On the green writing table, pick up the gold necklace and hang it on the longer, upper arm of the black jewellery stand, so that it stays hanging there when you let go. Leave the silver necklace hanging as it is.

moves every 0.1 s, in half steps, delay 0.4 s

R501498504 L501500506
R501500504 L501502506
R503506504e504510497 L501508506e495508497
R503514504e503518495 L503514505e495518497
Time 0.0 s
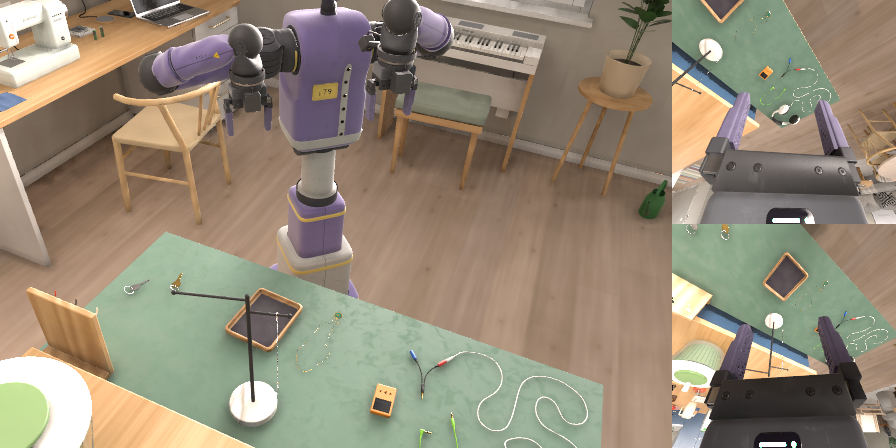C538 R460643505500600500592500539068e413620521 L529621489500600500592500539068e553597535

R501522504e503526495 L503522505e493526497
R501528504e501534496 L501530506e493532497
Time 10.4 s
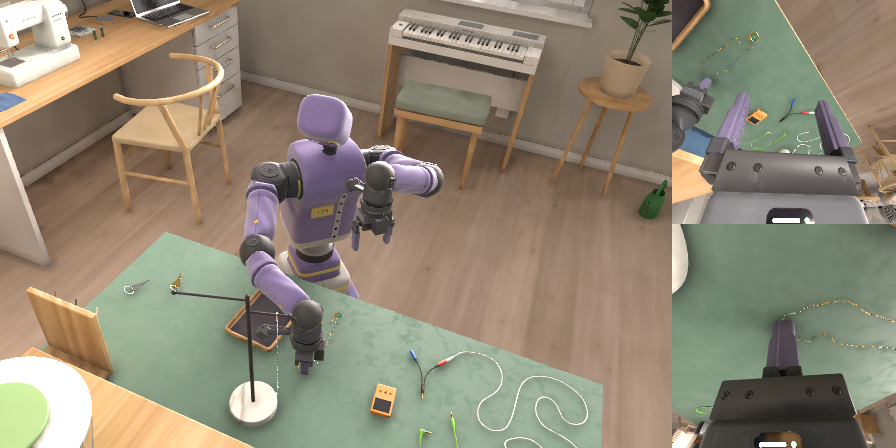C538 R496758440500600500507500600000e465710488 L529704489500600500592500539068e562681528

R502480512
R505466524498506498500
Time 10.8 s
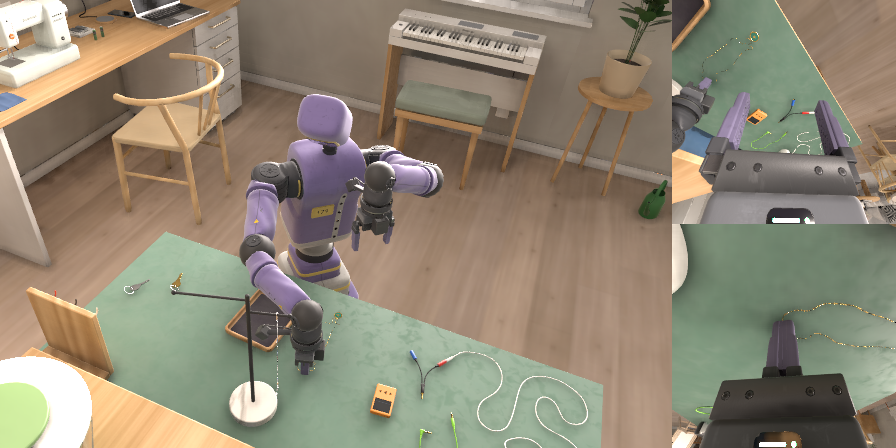C538 R496758440500600501507499600000e465710488 L529704489500600500592500539068e562681528

R515440562495522493500
R515438566495526493500
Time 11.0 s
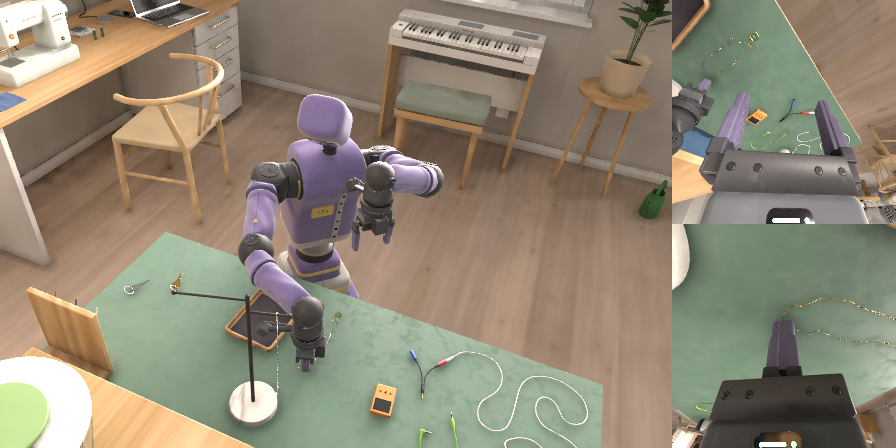C538 R496754442500600500509500600000e462709488 L529704489500600500592500539068e562681528

R516440568495528493500
R517440566495526493500
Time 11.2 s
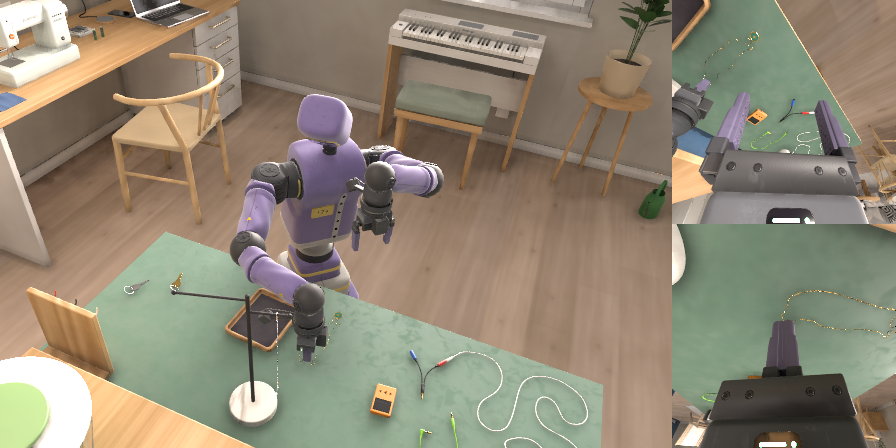C538 R497748447502600497515503599000e456707488 L529704489500600500592500539068e562681528

R516444560495524495500
R512458549497520496500e495476503
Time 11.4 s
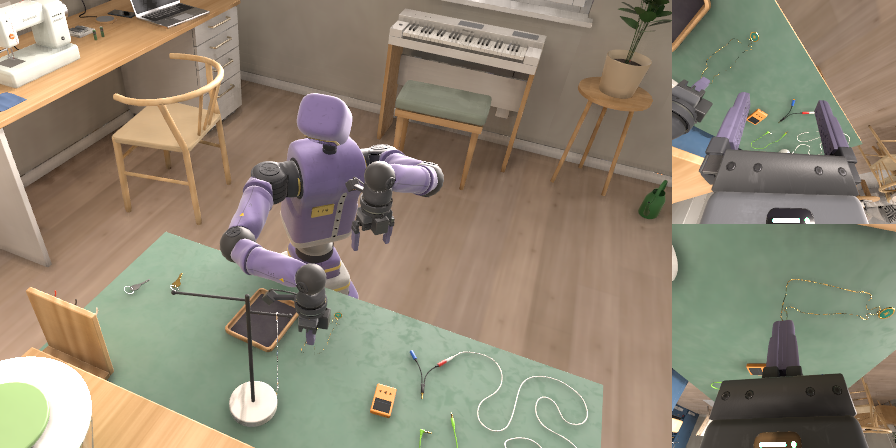C538 R499741454504600494525505597000e452705489 L529704489500600500592500539068e562681528

R509472533497512496500e495472503
R504486518500506498500
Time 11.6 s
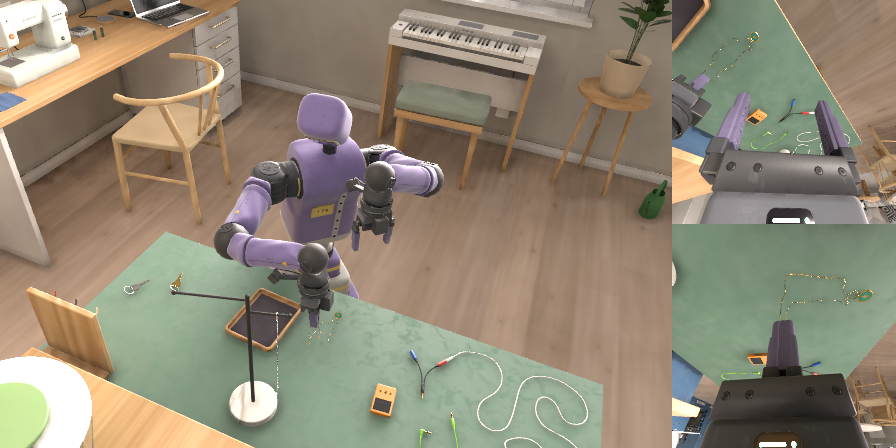C538 R500736459506599491532507594000e450705490 L529704489500600500592500539068e562681528

hold
hold
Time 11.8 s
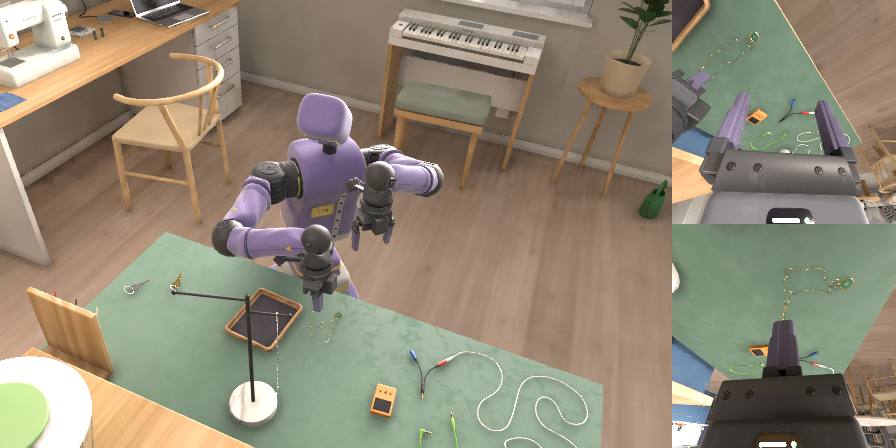C538 R502731465507599488540508591000e449703490 L529704489500600500592500539068e562681528

hold
hold
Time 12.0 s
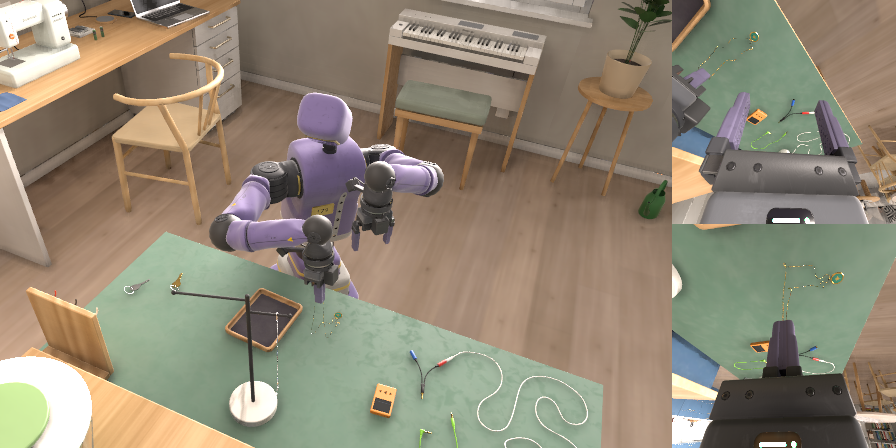C538 R502728468508599487544509589000e448699490 L529704489500600500592500539068e562681528

hold
R503496505
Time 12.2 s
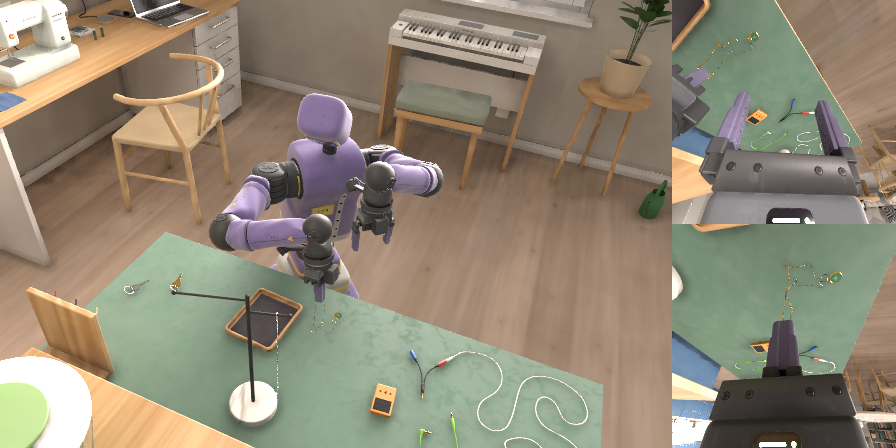C538 R502728468508599487545508589000e448699491 L529704489500600500592500539068e562681528

hold
hold
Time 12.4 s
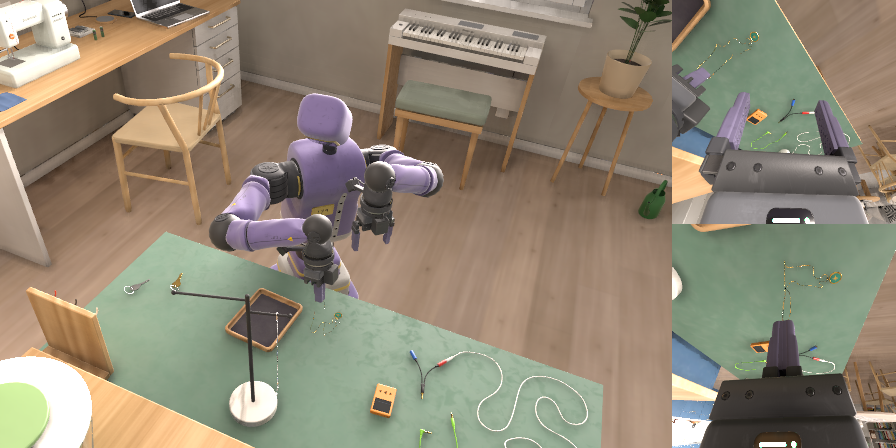C538 R502728468508599488544508589000e448699491 L529704489500600500592500539068e562681528

R501498504
hold
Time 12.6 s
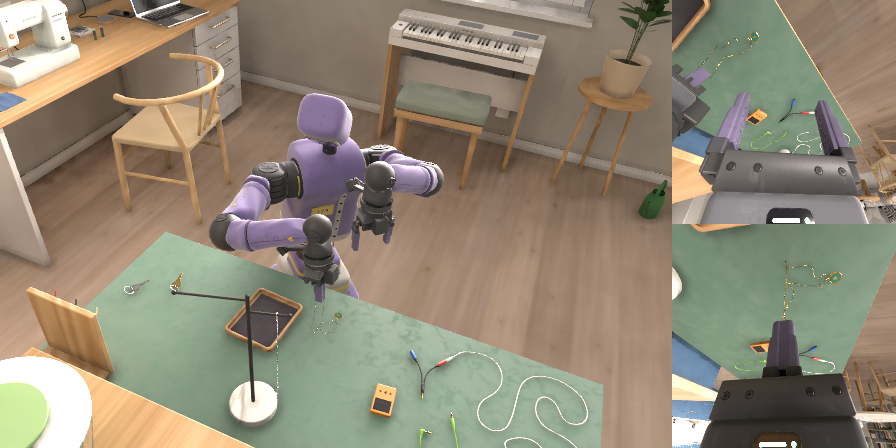C538 R502728468508599488544508589000e448699490 L529704489500600500592500539068e562681528

hold
hold
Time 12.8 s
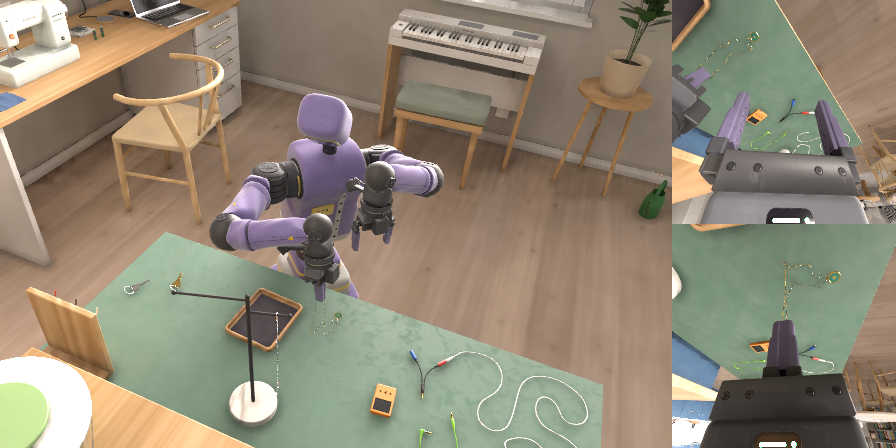C538 R502728468508599488544508589000e448699490 L529704489500600500592500539068e562681528

R501496504 L501498504
R501490504e506500499 L501490504e496494499
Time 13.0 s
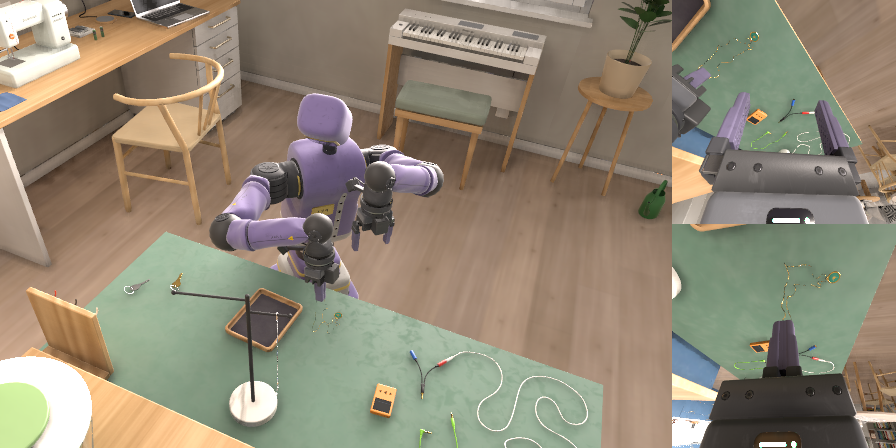C538 R502728468508599488544508589000e448699490 L529704489500600500592500539068e562681528

R501480504e508496498 L501480506e496484501
R501472504e508486500 L499472506e495474503
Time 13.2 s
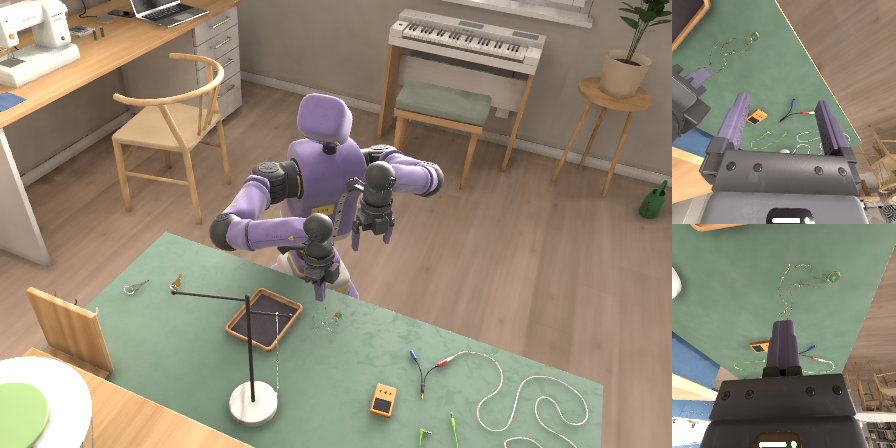C538 R502728468508599488544508589000e448699490 L529704489500600500592500539068e562681528

R501462504e509476502 L501464504498500500500e493466504
R501452504498500500500e509468502 L501454504e489460504
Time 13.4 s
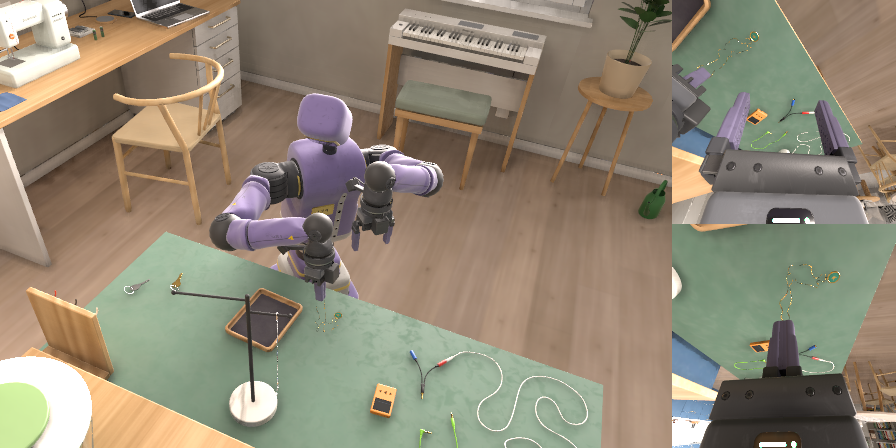C538 R502727468508599487544508589000e448698490 L529703489500600500592500539068e562680528

R501452504e511470502 L501452506e486460503
R501458504e511472502 L501458504e488464502
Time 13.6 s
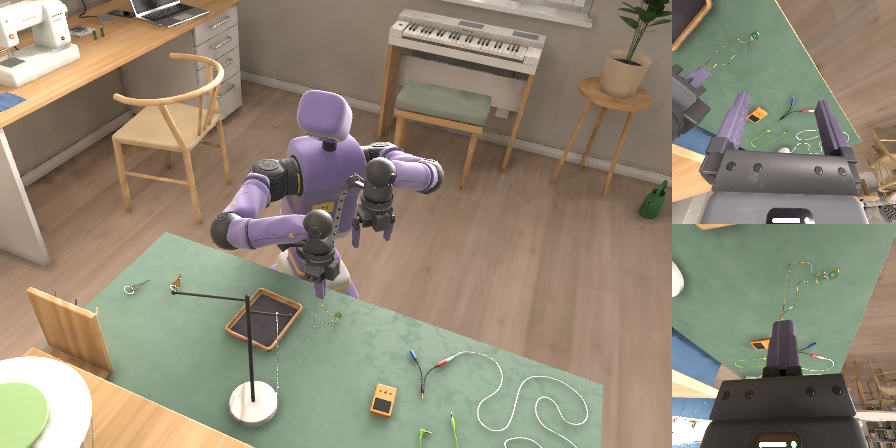C538 R503724469508599488544508589000e449697491 L529700490500600500592500539068e561677529

R501462504e507470503 L501462504e490464502
R500464502e507468503 L501464504e492466502
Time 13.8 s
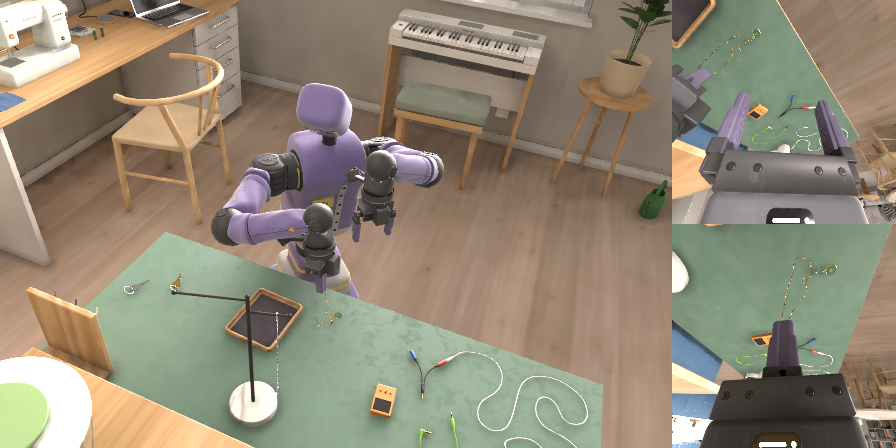C538 R502720469508599487544508589000e449695491 L529696490500600499592500539068e561674529

R501462504e507468503 L501462504e490464502
R501460504e509468502 L501462504e490464502
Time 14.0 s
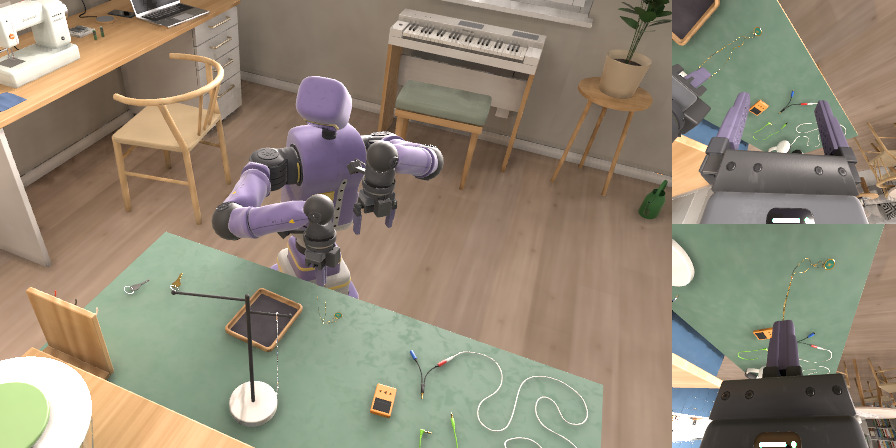C538 R502714469508599487544508589000e450690491 L529690490500600499592500539068e560668530

R501462504e507468503 L501464504e492466502
R501464504e507468503 L501464504e492466502
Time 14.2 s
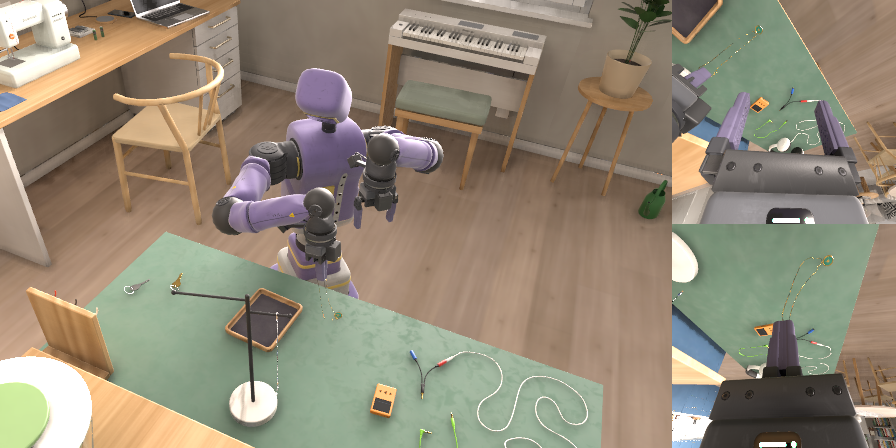C538 R502710469508599487544508589000e451686492 L529686490500600500592500539068e559664530

R501464504e507468503 L501464506e492466502
R500462502e507468503 L501464506e492466502
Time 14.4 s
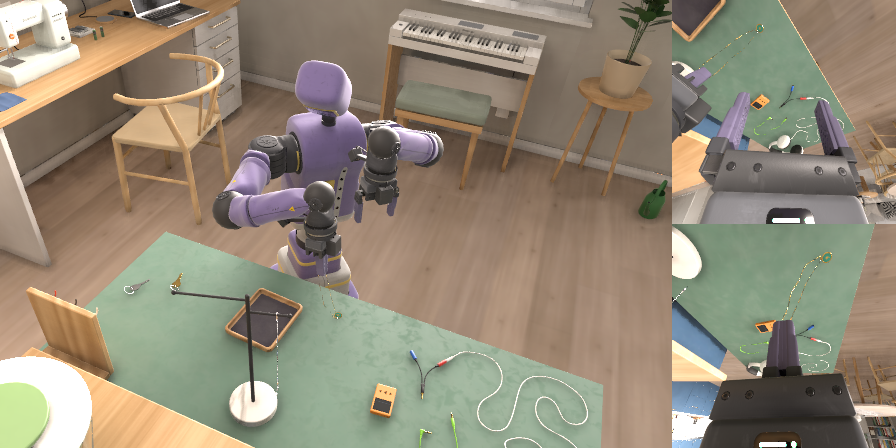C538 R502706469508599487544508589000e451682492 L529681490500600499592500539068e558659531

R500462502e509468502 L501464504e490466500
R501462504e509468502 L501464504e490466500
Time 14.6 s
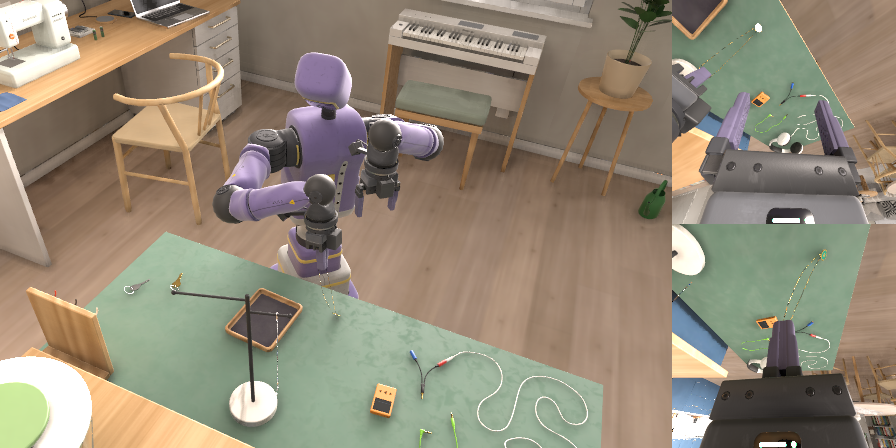C538 R502702469507599487544508589000e451678493 L529677490500600499592500539068e558655531

R501464504e507468503 L501464504e492466500
R501460504e507464503 L503462504e492462502
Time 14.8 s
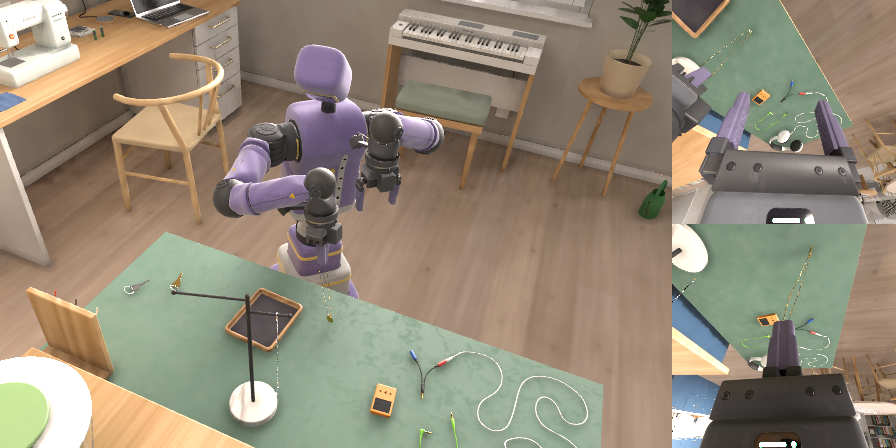C538 R502699469507599487544508589000e451677493 L529674490500600499592500539068e558653532

R501458504e509464502 L503460505e490460502
R501462504e509468502 L501462506e490466500
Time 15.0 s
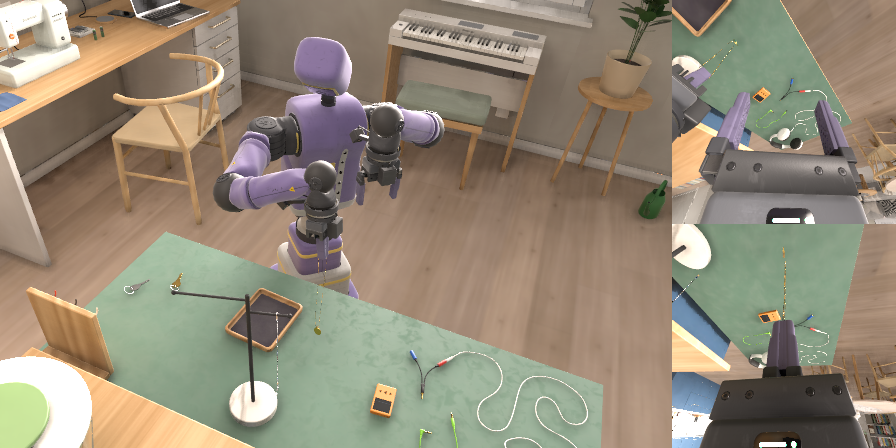C538 R502695468508599487544508589000e452673493 L529670490500600500592500539068e557649532

R501464504e509468502 L501464504e490466500
R503464504e509468502 L501466504e492466500
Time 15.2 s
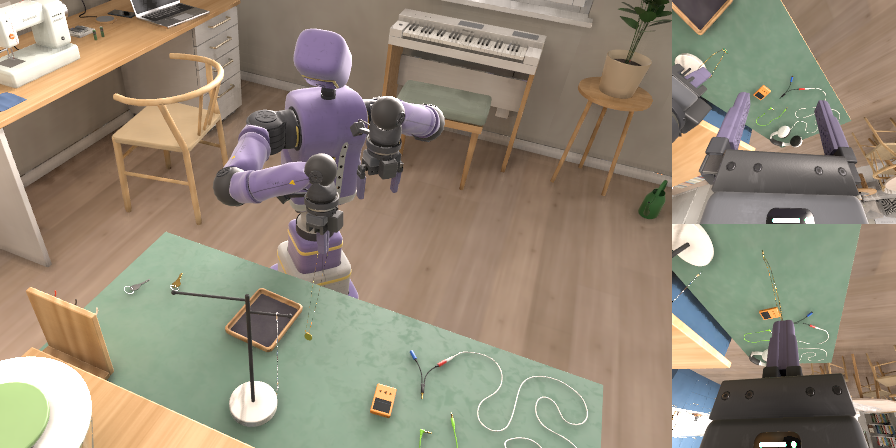C538 R502691469508599487544508589000e452669494 L529666489500600499592500539068e556645532

R503464504e509468502 L501464506500500500500e492466500
R501462504e509468502 L501462506e492464500
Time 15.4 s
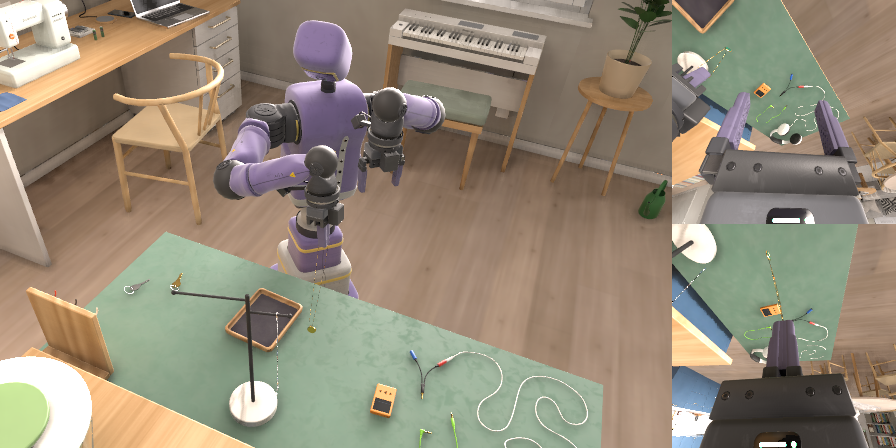C538 R502685469507599487544508589000e453663494 L529661490500600499592500539068e556639533

R501460504500500500500e509466502 L501462504e492460500
R501464504e507466503 L501466504e494462499
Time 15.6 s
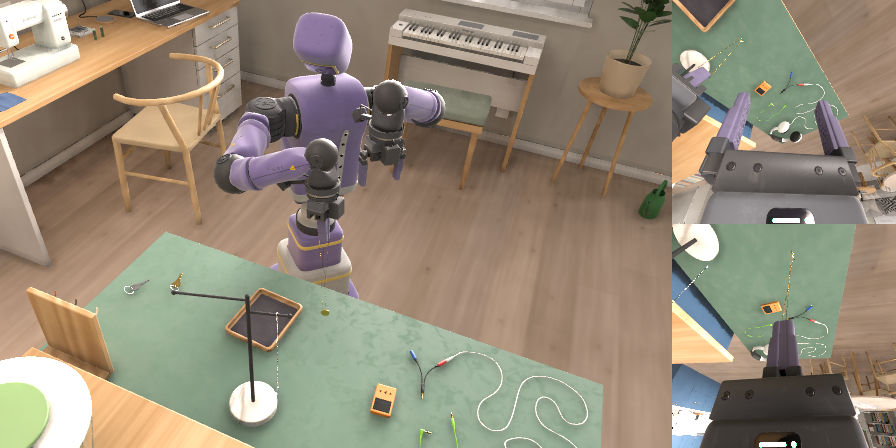C538 R502681468507599487544508589000e453660495 L529657489500600499592500539068e555635533

R501472504e507472503 L501474506e498470498
R501482504e508486500 L503482505e498480498
